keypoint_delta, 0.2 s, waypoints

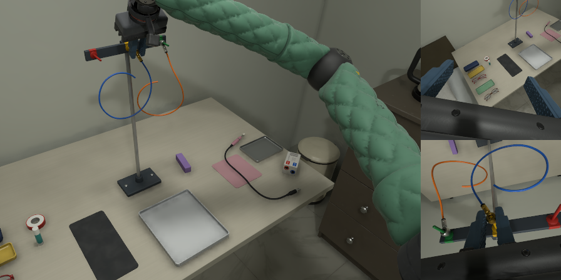R -168 350 840, -24 88 41, -81 5 -58, 15. L -283 206 163, -17 52 84, 93 36 -3, 110. Camera 1616, 3 59 80, 100 -5 0

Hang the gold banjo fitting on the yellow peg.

R492500510487501491511500509 L500500500500500500500500500
